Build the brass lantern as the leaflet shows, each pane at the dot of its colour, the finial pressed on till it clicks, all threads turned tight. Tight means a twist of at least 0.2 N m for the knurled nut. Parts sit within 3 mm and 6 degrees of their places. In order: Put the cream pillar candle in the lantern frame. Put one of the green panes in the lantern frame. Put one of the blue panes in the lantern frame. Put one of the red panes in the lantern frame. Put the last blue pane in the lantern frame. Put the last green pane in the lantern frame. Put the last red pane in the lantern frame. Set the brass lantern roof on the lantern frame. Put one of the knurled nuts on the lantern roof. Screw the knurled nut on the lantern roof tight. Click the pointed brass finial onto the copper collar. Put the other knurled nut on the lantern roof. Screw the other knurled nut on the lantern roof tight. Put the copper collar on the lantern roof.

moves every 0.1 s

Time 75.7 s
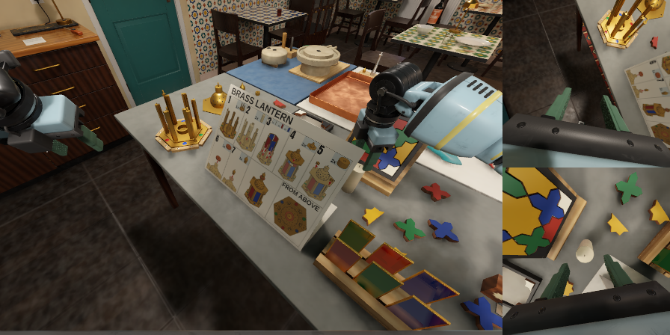C548 R578606349508600500497500400064e610557282 L417572327493591541599500515055e365557264 E500547

R501510501
R502521502
R503525502499500500500
R502524501
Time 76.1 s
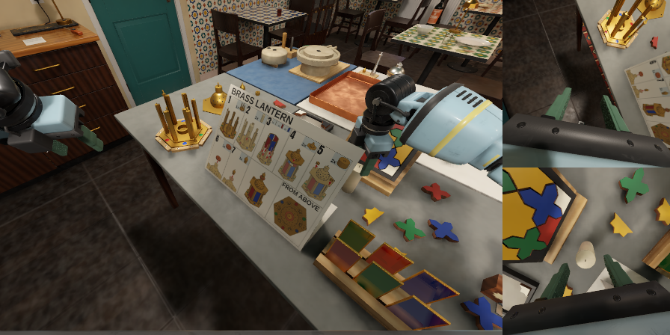C548 R579613350508600499497500400064e610560282 L417572327493591541599500515055e365557264 E500547

R501522501
R502519500
R501510500
R500503500
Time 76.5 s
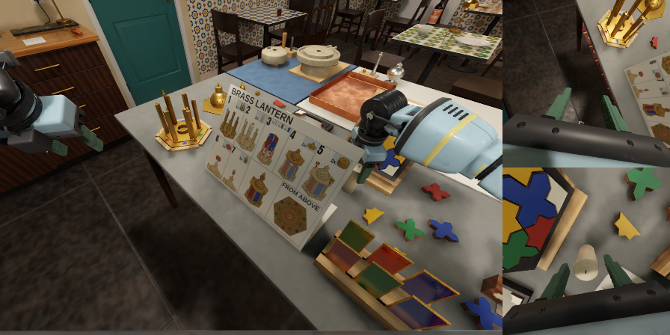C548 R580621350508600499497499400064e609564281 L417572327493591541599500515055e365557264 E500547

hold
R500500500500500500460
R500500500500500500460
R500500500500500500460
R500500500500500500460
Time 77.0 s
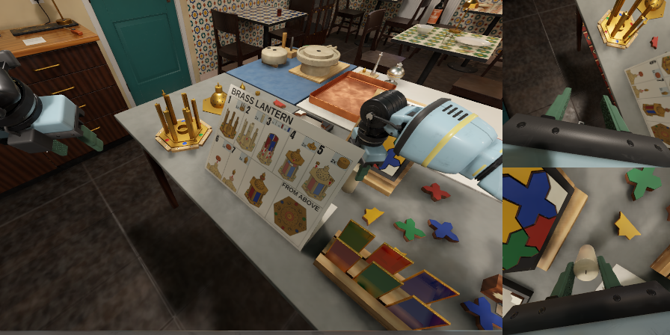C548 R580621350508600499497499400041e609564282 L417572327493591541599500515055e365557264 E500547

R500500500500500500490
R500500500500500500490
R500500500500500500490
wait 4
R500484499500496500500
R500467496500491500500
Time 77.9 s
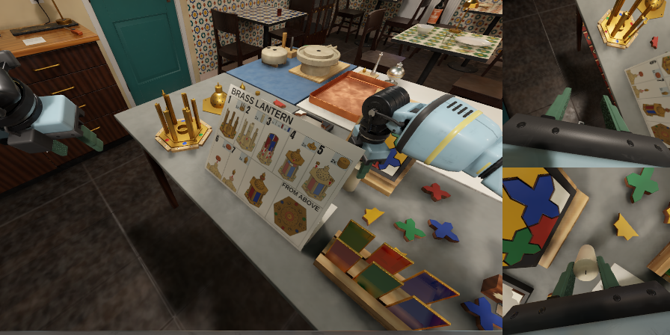C548 R580616350508600500502500400039e610563281 L417572327493591541599500515055e365557264 E500547

R502452489500482500500e515476494
R503445481500473500500
R504441477500469500500
R504441476500469500500
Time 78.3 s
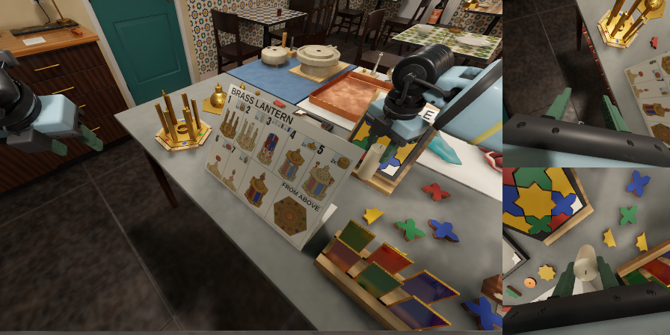C548 R581595343508600503535500406039e617552277 L417572327493591541599500515055e365557264 E500547

R504441477500468500500e515472487
R503441477499468499500e514462485
R503440477499468499500e511455485
R503441476499468500500e510457482
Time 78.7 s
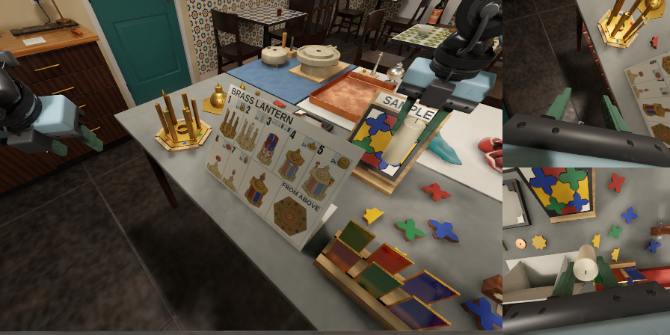C548 R582566331506600507579499439039e623536270 L417572327493591541599500515055e365556264 E500547

R503441476500468500500e507459480 Le500501500
R504443478500470500500e504459480
R503455482500476500500e502468483
R502468487500483500500e500477488
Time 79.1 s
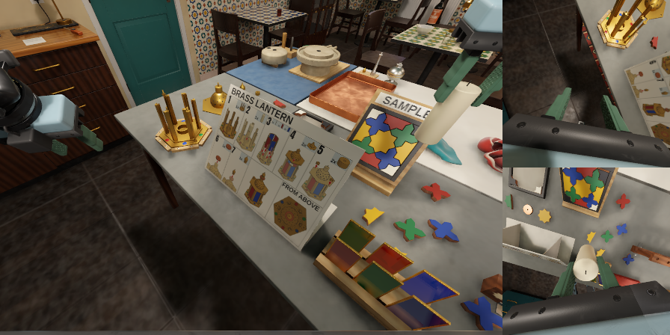C548 R583546323503600509596500472039e625520262 L417572327493591542599500515055e365557264 E500547

R501484494499491500500
R500495499
R500499501500500500500
hold
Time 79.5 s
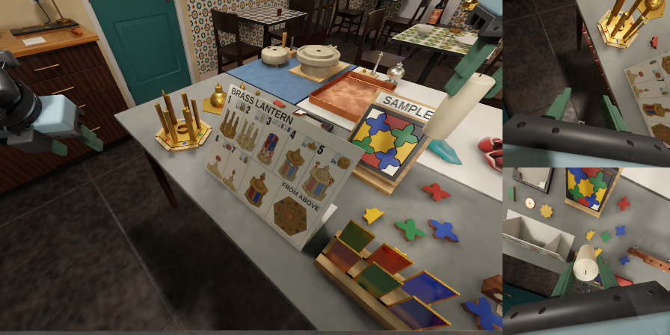C548 R583541321502600508598500480039e625517261 L417572327493591541599500515055e365557264 E500547

hold
B501502500
B505506500
B509511500
B512515499
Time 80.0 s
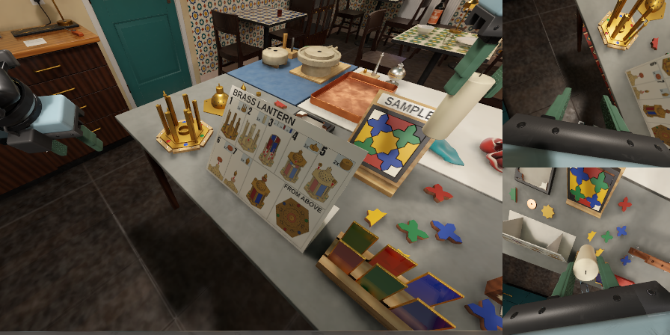C548 R583541322502600508598500480039e625517261 L417572327493591542599500515055e364557264 E500547

B515519499
R499500500 B518522500
B521526500
B523529499
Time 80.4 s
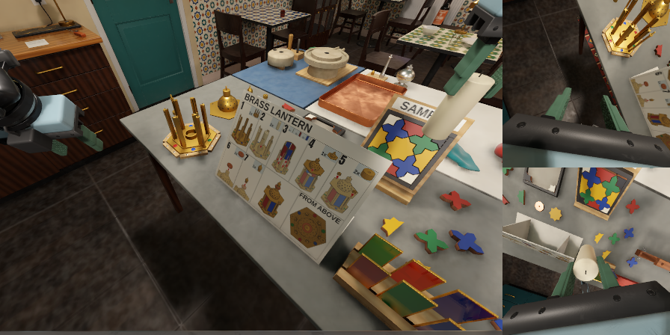C548 R583542322502600508598500480039e625517261 L417572327493591542599500515055e364557264 E500547

B525531499
B527533499
B528535499
B529536499
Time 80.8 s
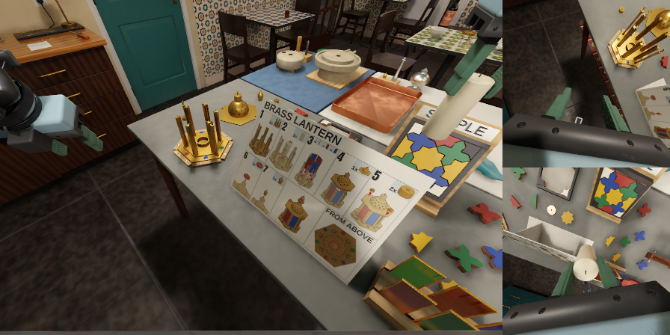C548 R583542321502600508598500480039e623517262 L417572327493591542599500515055e363557266 E500547

B530536499
B530537499
B529537499
B529536499
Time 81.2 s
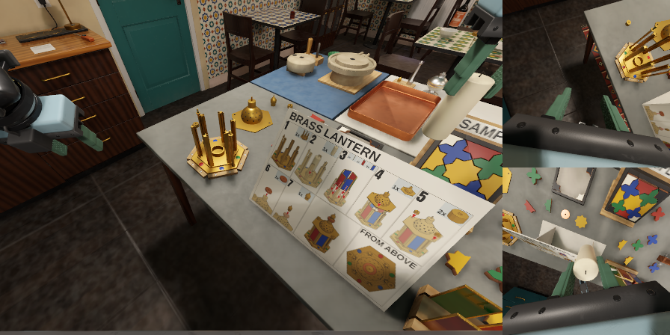C548 R583542321502600508598500480039e625517261 L417572327493591541599500515055e365557264 E500547

B528534499
B526532499
B524529499
B522527499
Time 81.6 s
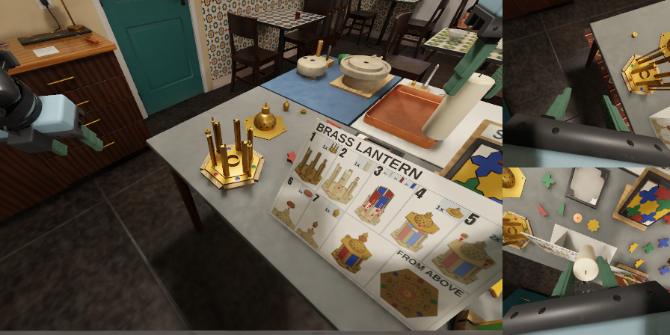C548 R583542321502600508598500480039e625517260 L417572327493591541599500515055e365557264 E500547

B519524499
B516521500
B513516500
B510512500
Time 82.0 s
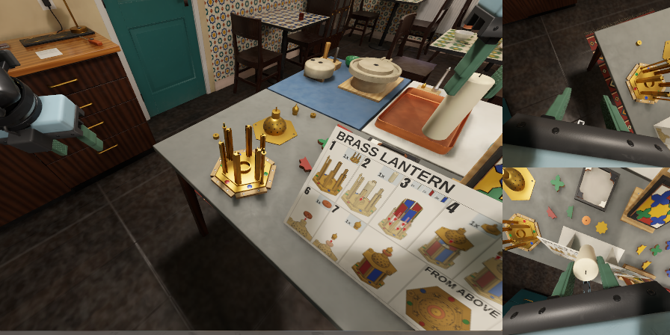C548 R583541321502600508598500480039e626517260 L417572327494591541599500515055e365557264 E500547

B507508499
hold
hold
hold
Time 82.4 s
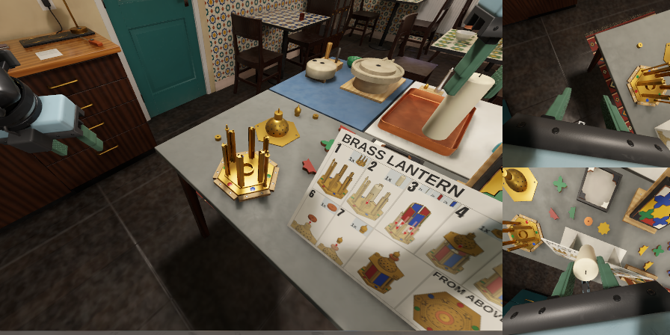C548 R583542321502600508598500480039e625517260 L417572327493591541599500515055e365557264 E500547

hold
hold
hold
B500503500
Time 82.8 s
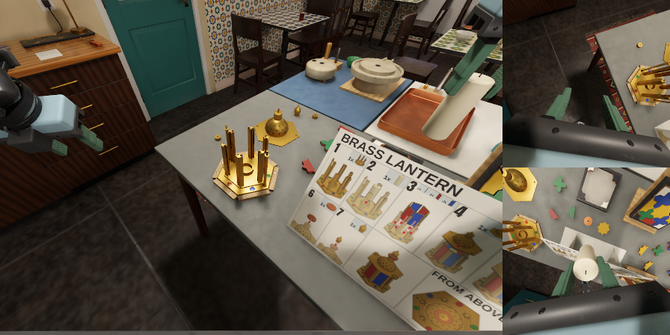C548 R583542321502600508598500480039e625517261 L417572327493591541599500515055e365557264 E500547

B498510500
B497518501
B497525501
B496528501
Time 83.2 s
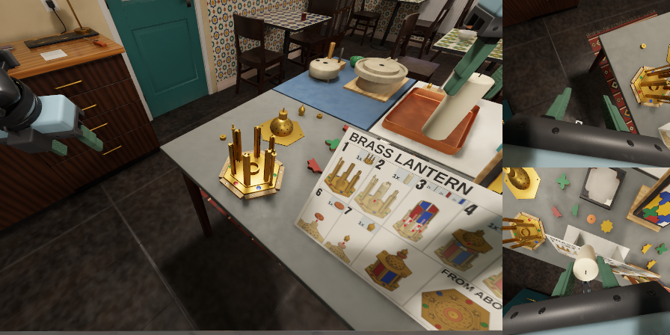C548 R583542322502600508598500480039e625517261 L417572327493591542599500515055e364557264 E500547

B496527501
B497523501
B498516501
B499507500
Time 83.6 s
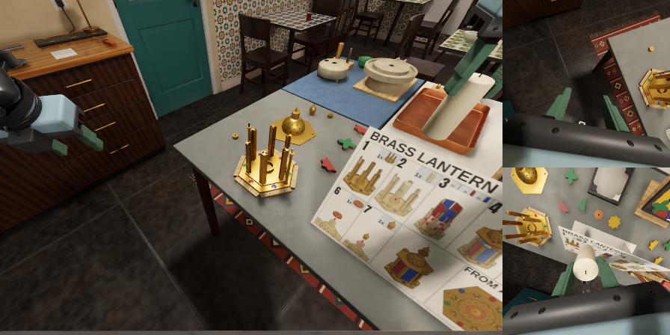C548 R583541321502600508598500480039e625517261 L417572327494591542599500515055e364557264 E500547

hold
hold
hold
hold
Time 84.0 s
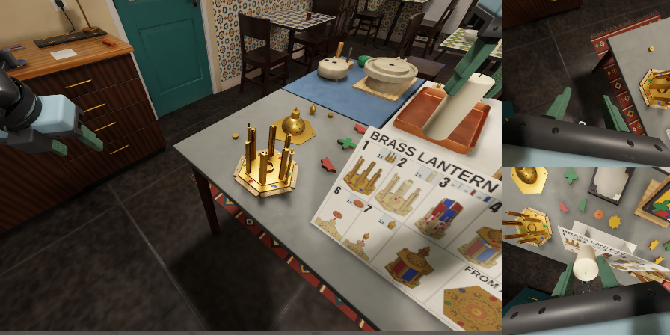C548 R583542321502600508598500480039e625517261 L417572327493591541599500515055e364557264 E500547

hold
hold
hold
R487504502500498500500
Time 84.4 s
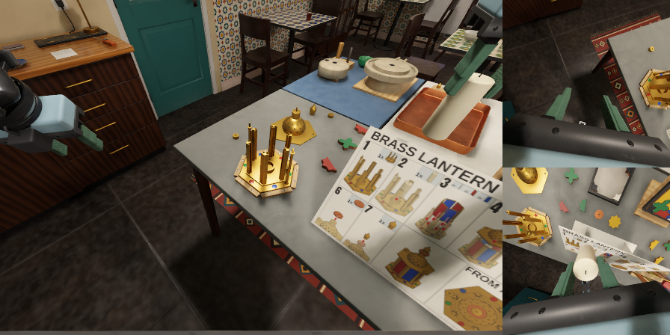C548 R583542321502600508598500480039e625517261 L417572327493591541599500515055e365557264 E500547

R470509505500495500500
R455514509500493500500
R447516511500491500500
R444518512500490500500e470495527
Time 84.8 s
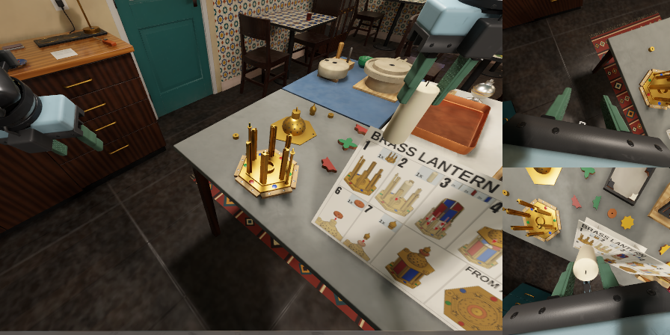C548 R566547325501600508600499490039e617516270 L417572327493591541599500515055e365557264 E500547

R444518514500491500500
R445519518501491500500
R447520524501490501500
R452521530500490501500
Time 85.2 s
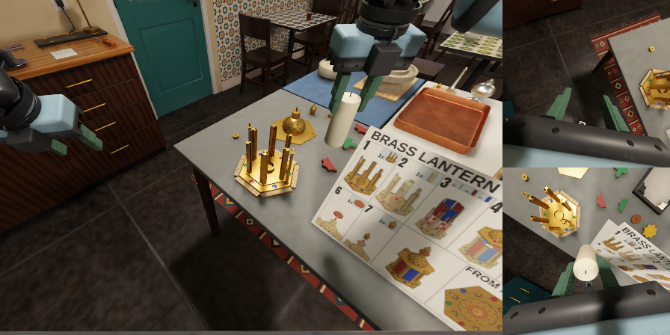C548 R542556334500600508600500505039e601516283 L417572327493591541599500515055e365557264 E500547

R456521535500490500500
R459521539501490500500
R463521542501491500500
R468519540501492500500
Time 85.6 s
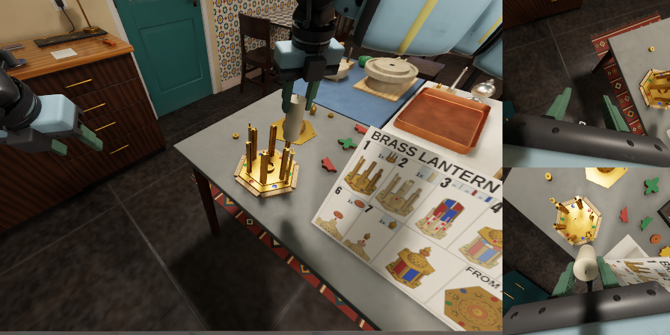C548 R525564349499600508598500518039e579522294 L417572327493591541599500515055e365557264 E500547

R472517538501492500500
R476515533501493500500
R481512527501495500500
R488507518502497500500
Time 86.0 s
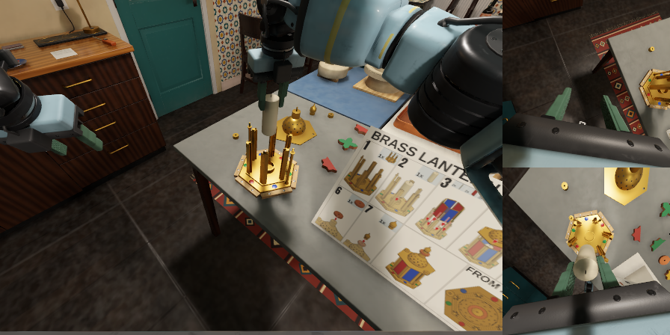C548 R513572364497600507596500529039e556528298 L417572327493591541599500515055e365557264 E500547

R496502508
hold
R502499500500500500500
hold
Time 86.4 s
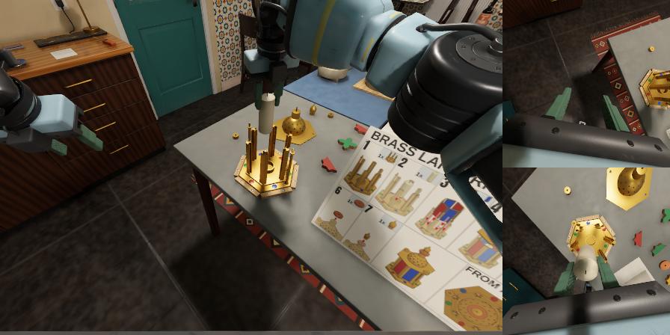C548 R511573367497600509595500531039e553529298 L417572327493591541599500515055e365557264 E500547

R504507503
R510520507499500500500
R512534508
R508543506
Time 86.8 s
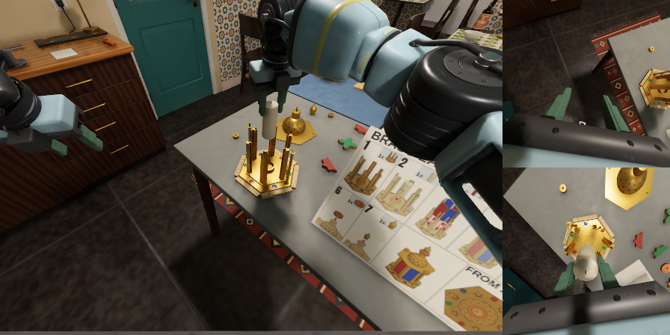C548 R514582370497600507595500531039e554533299 L417572327493591541599500515055e365557264 E500547

R504549503
R500550500
R500546500500500500500
R500539500
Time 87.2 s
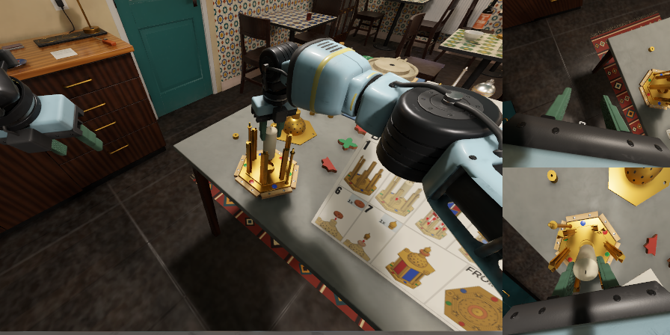C548 R515601370497600507595500531039e556544299 L417572327493591541599500515055e365557264 E500547

R500530500
R500519500
R500513500
R500511500
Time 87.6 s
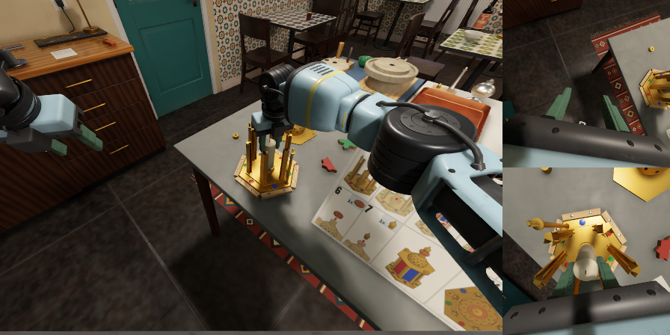C548 R515613370497600507595501531039e555550299 L417572327493591542599500515055e365557264 E500547

R500509500
R500503501
hold
hold
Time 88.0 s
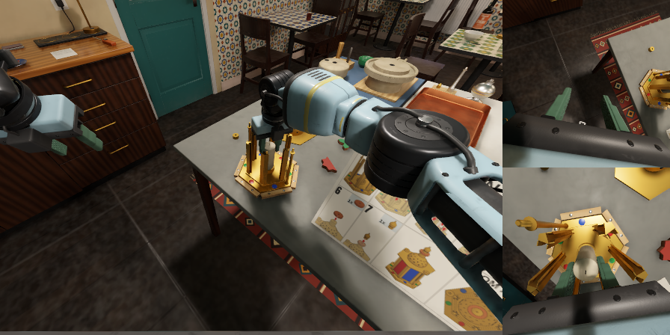C548 R515616370497600507595501531039e554551299 L417572327493591541599500515055e365557264 E500547

hold
R501500500
R501500500500500500517
hold
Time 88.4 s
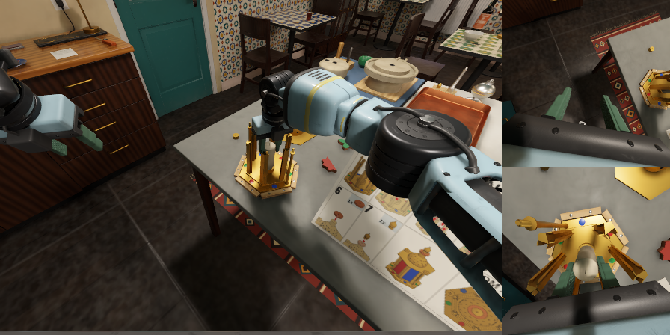C548 R515616370497600507595501531039e554551299 L417572327493591541599500515055e365557264 E500547

hold
hold
hold
hold
R499486500 L500488500e500491502
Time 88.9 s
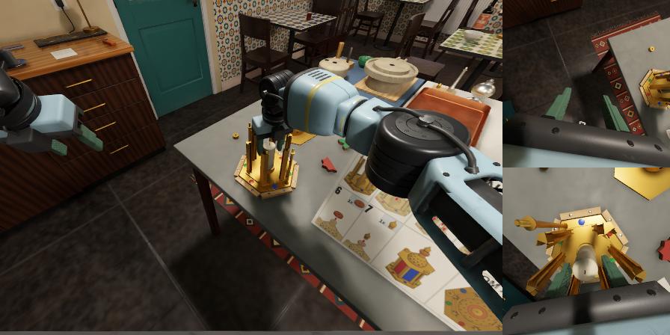C548 R516616370497600507595501531056e554551299 L417572327493591541599500515055e365557264 E500547

R499471500 L500476500e500482504
R500461500 L500473500e499480503
R502461498 L499478501e499484502
R506463492501502500500 L499487501e500490501
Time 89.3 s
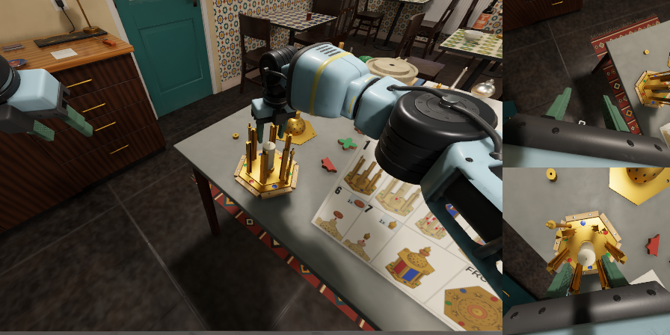C548 R516600370497600507595501531056e556543300 L417562327493591542599500515055e365549266 E500547

R510469485502504501500
R515473479503505501500
R519478472504506501500e550479493 L500500500
R521480468504506501500
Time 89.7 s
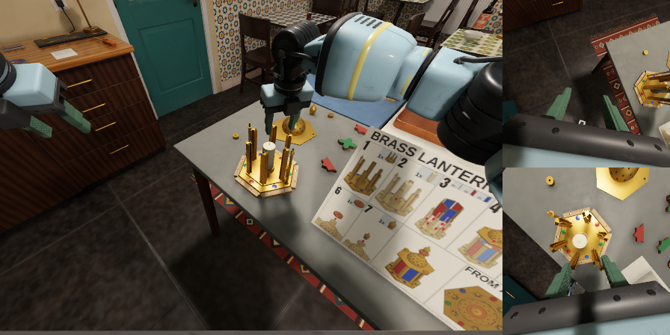C548 R520589363497599512597500525056e576533297 L417561327493591541599500515055e365548266 E500547

R525479465504507501500
R530475461505508501500
R536472460505509501500
R540471462505510501500
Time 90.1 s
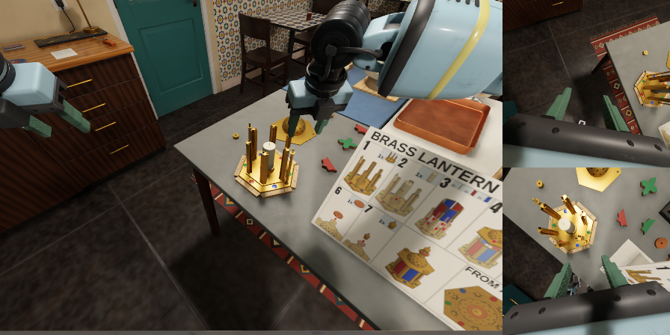C548 R534577344498598522599499512056e598526288 L417561327493591541599500515055e365548266 E500547

R544471467506510501500
R548471472506509501500
R551471478506509500500e540491462
R554471483506510500500
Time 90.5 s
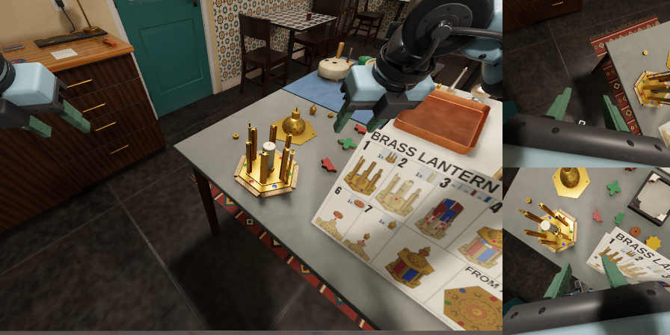C548 R555564331501595532600500497056e618521271 L417561327493591541599500515055e365548266 E500547

R555472486505510500500
R556472488505509499500
R548476490505508499500
R536482493504506500500
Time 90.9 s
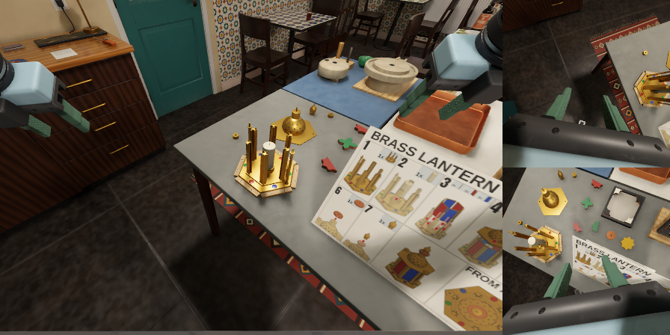C548 R577552325506591540599500484056e631523255 L417561327493591542599500515055e365548266 E500547

R520490496502504500500 L500500500
R508496499
hold
R500500500500500499500
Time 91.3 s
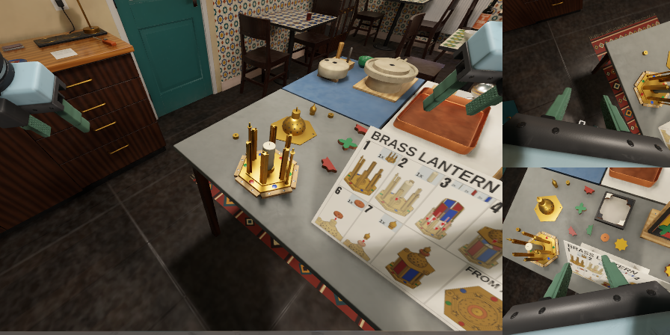C548 R583549324508591541598501480056e633524252 L417561327493591541599500515055e365548266 E500547

hold
hold
B500500498
B500499492
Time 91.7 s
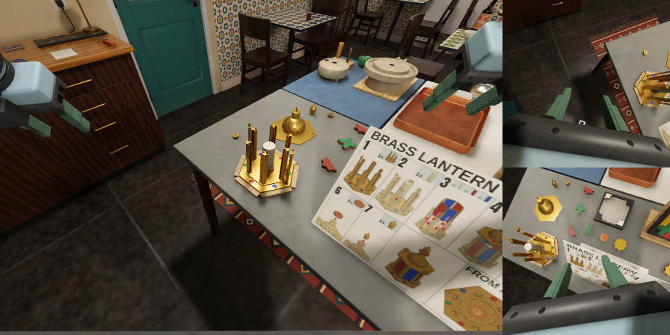C548 R583549323508591541598500480056e633524252 L417561327493591541599500515055e365548266 E500547

B501497484
B501496476
B501496469
B501495461
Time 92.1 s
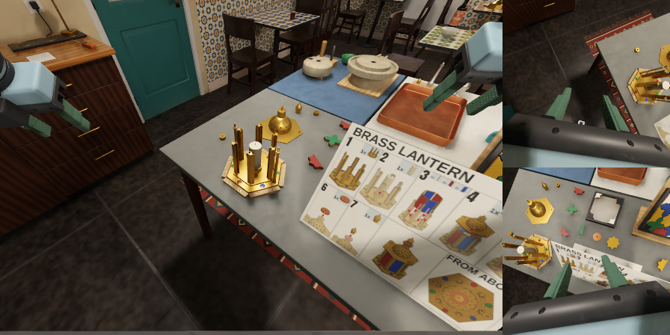C548 R583549323508591541598500480056e632524252 L417561327493591541599500515055e365548266 E500547

B501494454
B501493448
B502492443
B502491437
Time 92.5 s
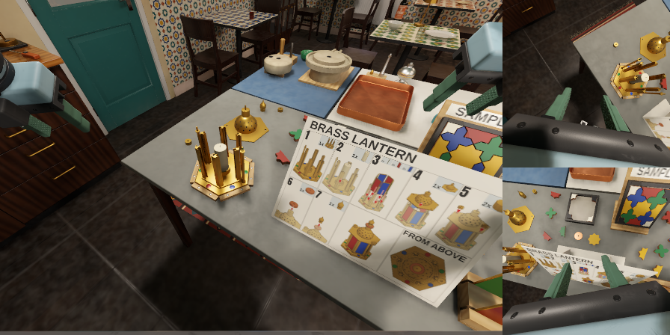C548 R583549323508591541598500480056e634524249 L417561327493591541599500515055e367548269 E500547

B502490432
B502490428
B502489425
B502489422
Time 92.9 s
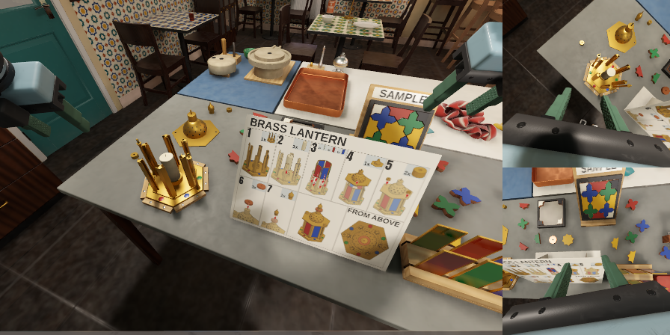C548 R583549323508591541598500480056e633524252 L417561327493591541599500515055e365548266 E500547

B502489420
B501489418
R500500500 B501488419
B502488419
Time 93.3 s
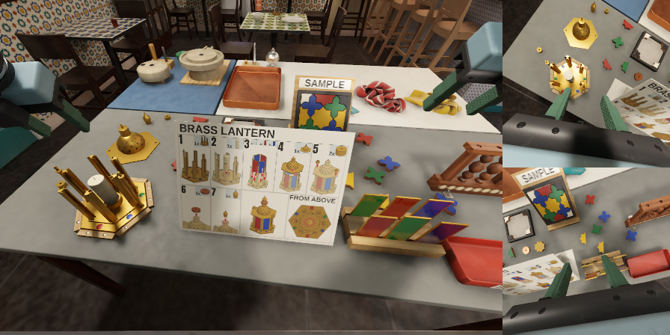C548 R583549323508591541598500480056e633524252 L417561327493591541599500515055e365548266 E500547

B502489421
B502490423
B502490425
B502490429
